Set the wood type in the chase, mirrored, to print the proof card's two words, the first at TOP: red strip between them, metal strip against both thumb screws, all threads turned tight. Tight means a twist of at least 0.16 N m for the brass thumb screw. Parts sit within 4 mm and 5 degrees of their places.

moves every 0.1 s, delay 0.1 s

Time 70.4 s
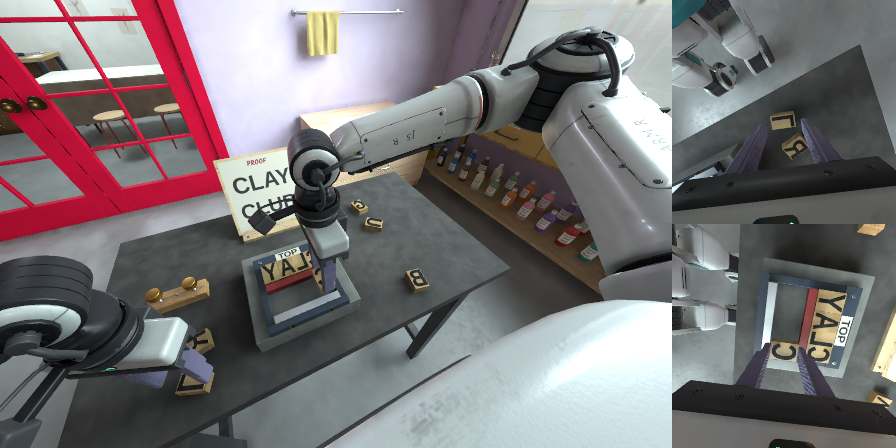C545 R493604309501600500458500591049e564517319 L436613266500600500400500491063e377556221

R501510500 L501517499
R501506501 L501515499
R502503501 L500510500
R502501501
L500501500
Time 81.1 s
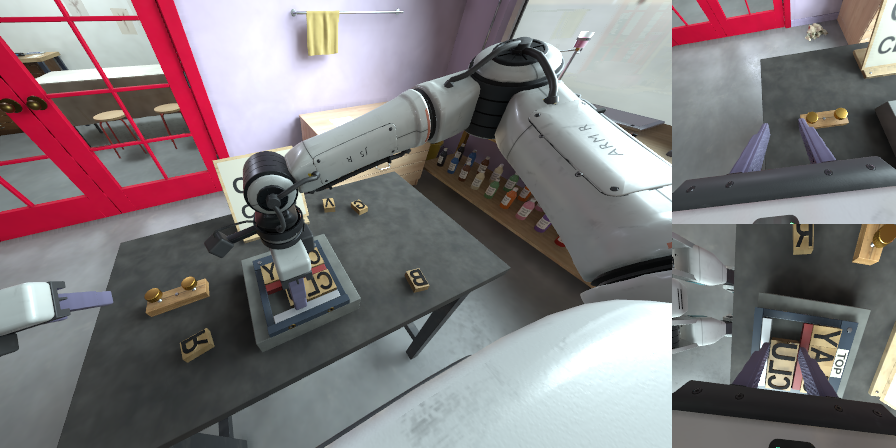C545 R479607302500600500459500591054e549519319 L389596290476582552591500542054e370543188

R518486504500501500500 L519504517490500496500
R534488508500502499510 L528506523482500492500
R546494511500503500500 L536508528476500489500e515495579
R553499512499504500500 L540509530472501488500
R557502513499504499500 L539507528475501489500
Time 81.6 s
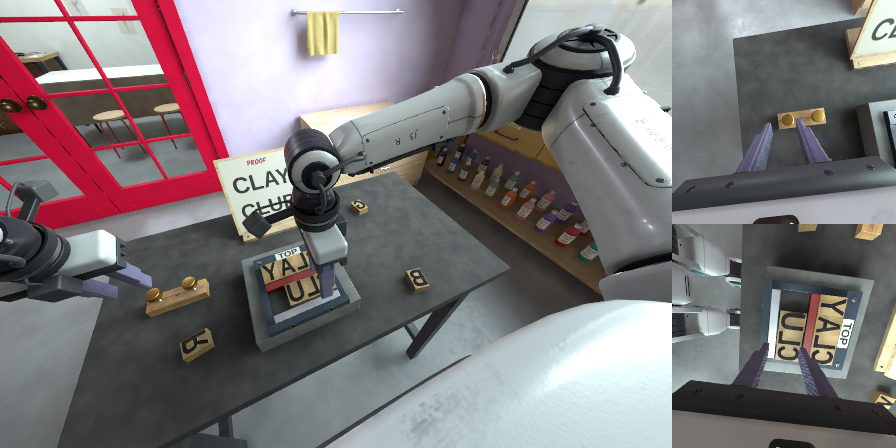C545 R495602306499600500462499592059e564516318 L402599301488596525591500542044e373543214

R559504514500504499500e561506483 L535507525480501490500
R559504513500505499500 L524507518488500494500
R560504513500505499500 L513507511
R560505514500505499500 L504505505
R559507513500505499500
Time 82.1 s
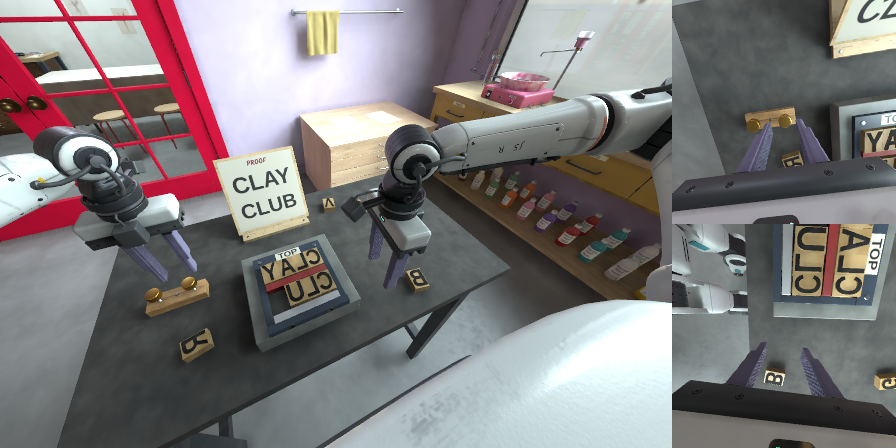C545 R527604314499600500470500595064e598522308 L416603311500600499591500541044e387542242

R553510512
R545512511500502499500
R528514507
R511515503
R501510501
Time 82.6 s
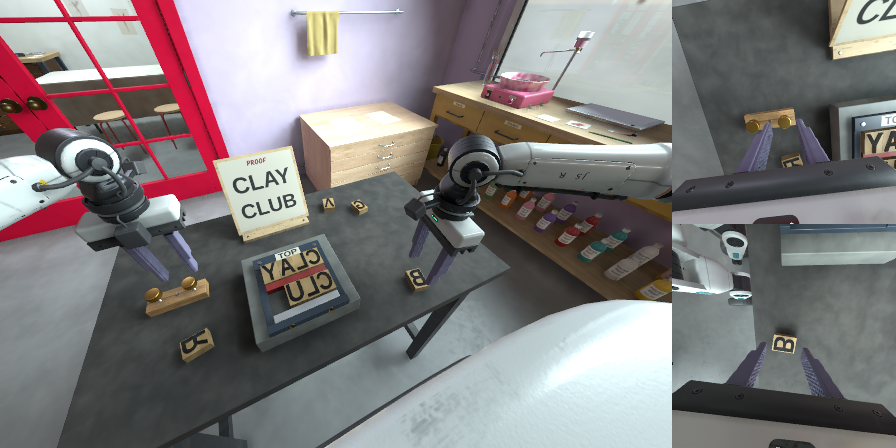C545 R549610318499600500474500597064e618534290 L416603311500600500591500541044e387543242

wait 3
R500500500
hold
hold
R500505500500501500500
R500510500
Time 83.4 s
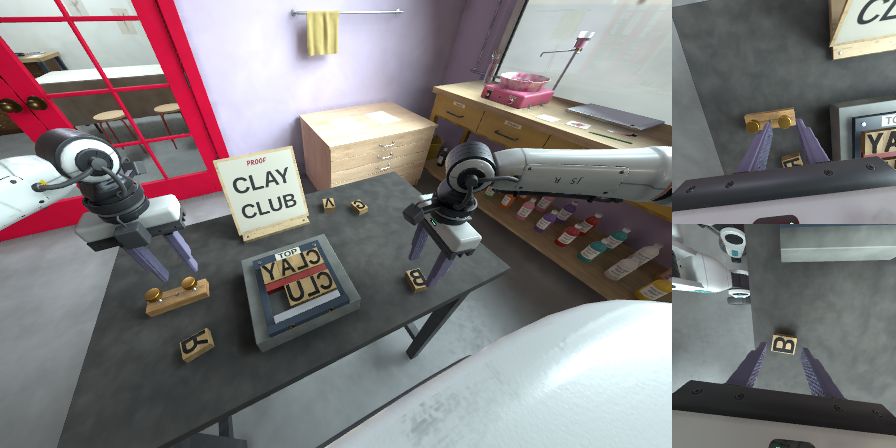C545 R549612319500600500474500597064e618534291 L416603311500600500591500541044e387543242

R499515500
R499517500501501500500
R500514499
R500509500
R500505500
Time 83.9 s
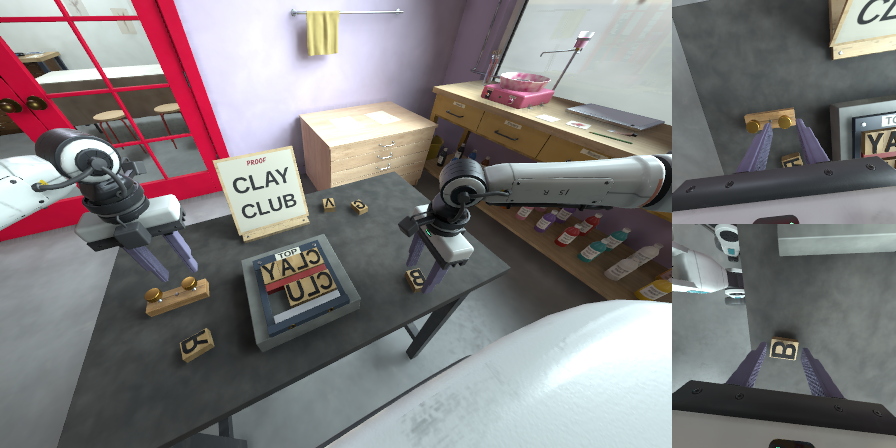C545 R549619318500600500476500597064e617535292 L416603311500600500591500541044e387543242

hold
hold
R500500500500500500478
hold
hold
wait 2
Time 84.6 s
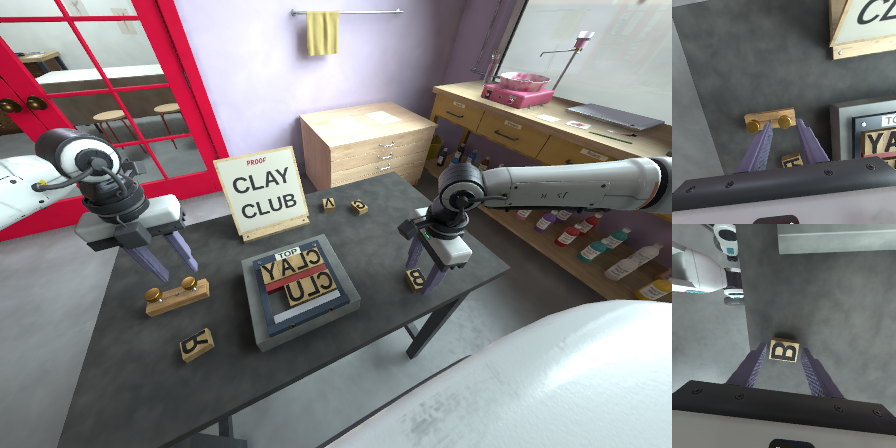C545 R549620319500600501476499597064e617535292 L416603311500600500591500541044e387543242

hold
hold
hold
R500495500500500500490
R499487500
R496476499e500493499
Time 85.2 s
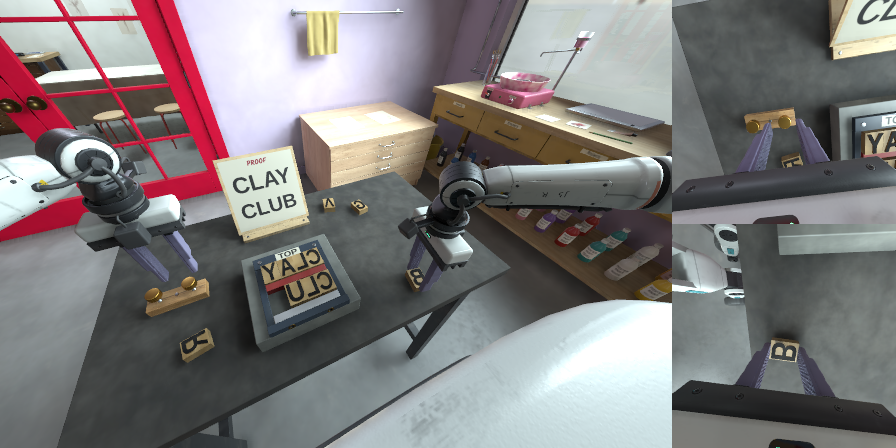C545 R549619318500600500476500597049e617535292 L416603311500600500591500541044e387543242

R490468498500499500500e496489504
R477465495500498500500e485482515
R463467491499497500500e473477526
R453475488499496499500
R447484486500496500500
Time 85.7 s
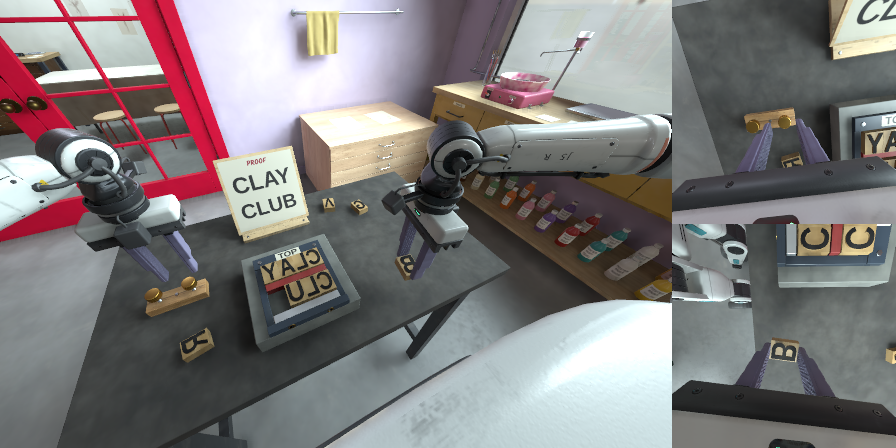C545 R539603316500600501473499596049e611527298 L416603311500600500591500541044e387543242

R445490486500496501500
R445493486500496501500e447480526
R444494486499496501500e444482522
R444494487500496501500e443486517
R444494487500496501500e442489512
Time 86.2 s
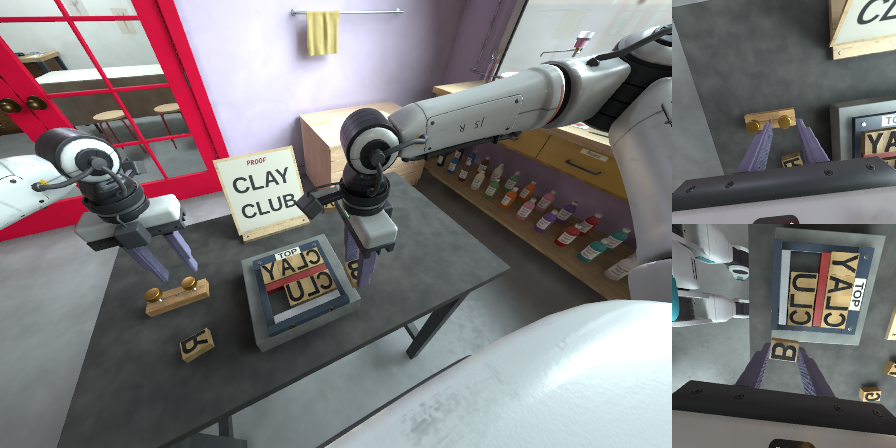C545 R507597308501600500465500594049e583515314 L416603311500600500591500541044e387543242

R444494486500496501500
R445495486500497501500
R447498487500497501500
R454502489
R464507491500498501500
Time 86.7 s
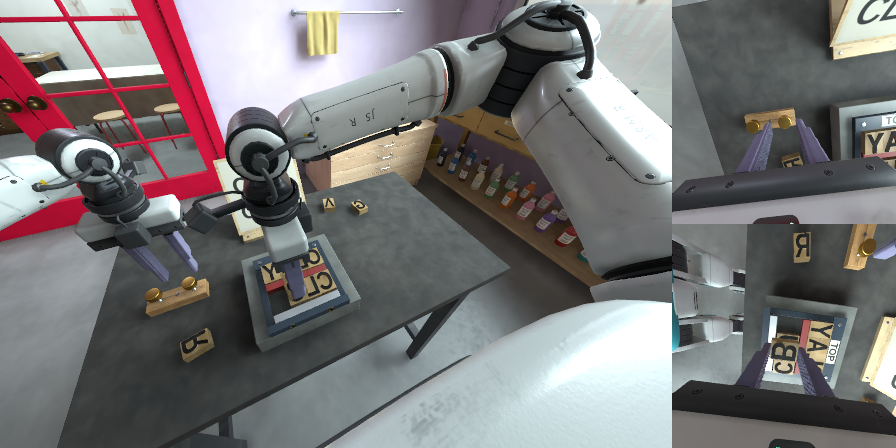C545 R477594300501600500460501591049e551512317 L416603311500600500591500541044e387543242

R480510496
R494511499
R501507501e501500500
hold
hold
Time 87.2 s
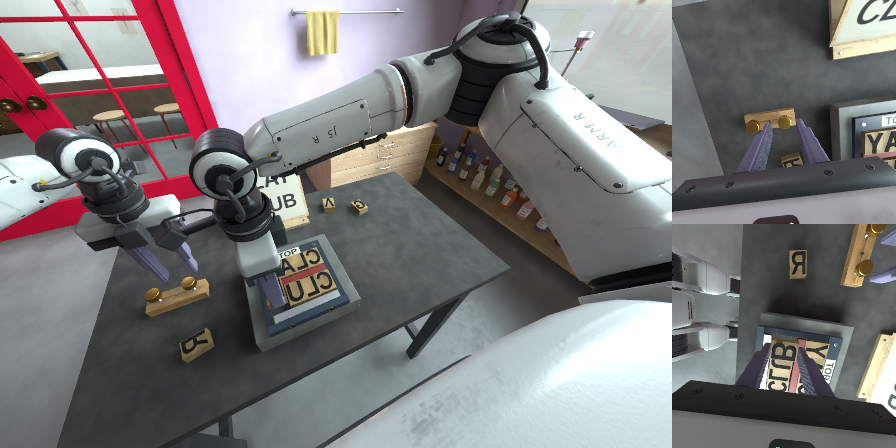C545 R470599298500600500458500591049e540514316 L416603311500600500591500541044e387543242

R500500500
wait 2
R500505500
R500509500
R500510500
R501509500
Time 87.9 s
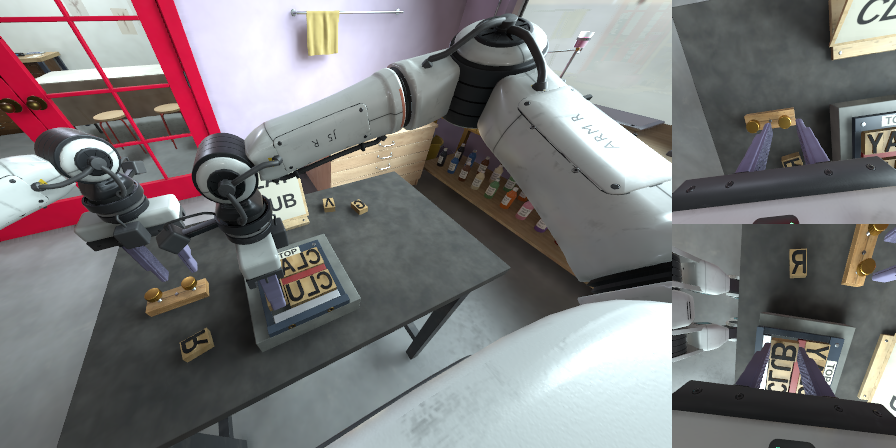C545 R470601298501600500458500591049e540515317 L416603311500600500591500541044e387543242

R501507500
R502505501
R501506501
R500507500
R500508500
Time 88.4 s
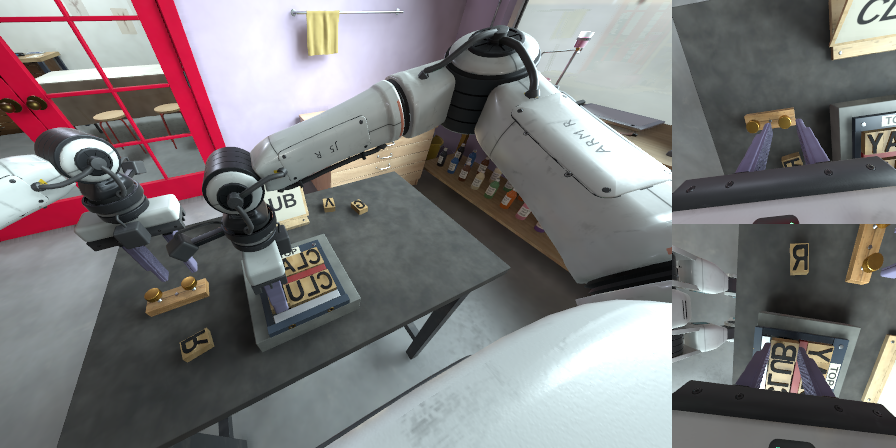C545 R470605299500600500458500591049e540517317 L416603311500600500591500541044e387543242

R500507500
R500504500
hold
R500500500
hold
R500500500500500500510 L501501500
R500500500500500500505 L501505499
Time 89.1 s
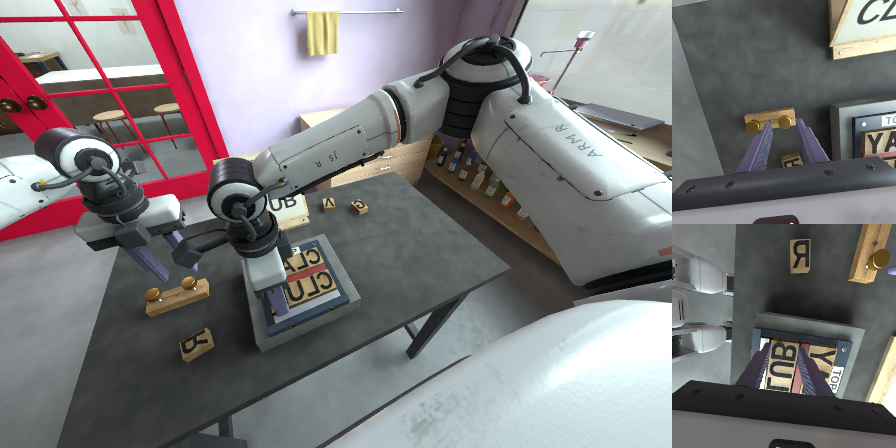C545 R470607299500600500458500591049e539518317 L416603311500600500591500541044e387543242

L502511498
L501517498
L501519499
L500516499
L500511499
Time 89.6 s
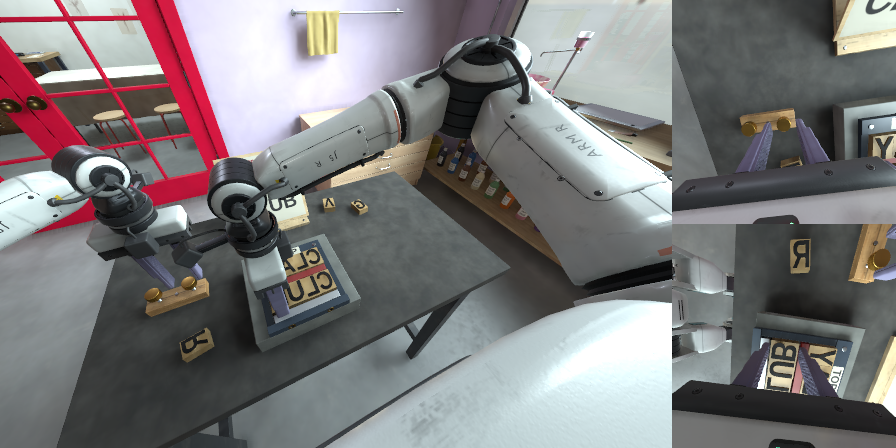C545 R470607299500600500458500591054e539518317 L417610311500600500591500541044e387546241

L500506500
hold
hold
L500500500500500500471
hold
hold
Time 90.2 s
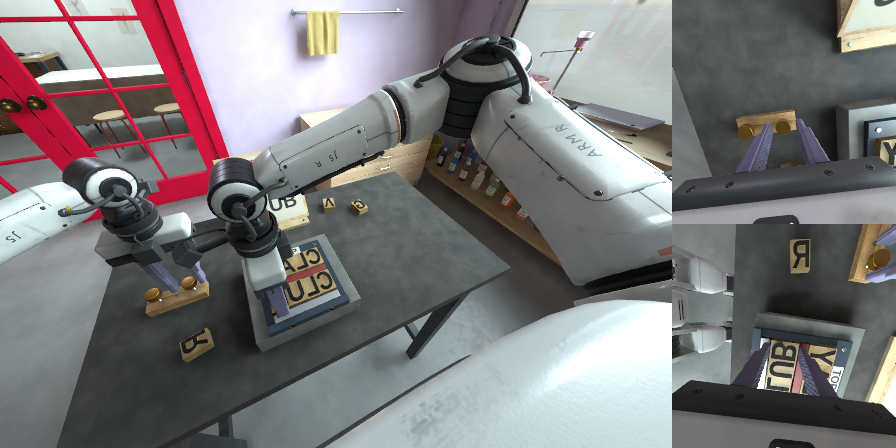C545 R470607299500600500458500591054e539518317 L417613310500600500591500541044e387547241

hold
hold
hold
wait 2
R500495500 L499498500
R502488502500501501500 L499497500
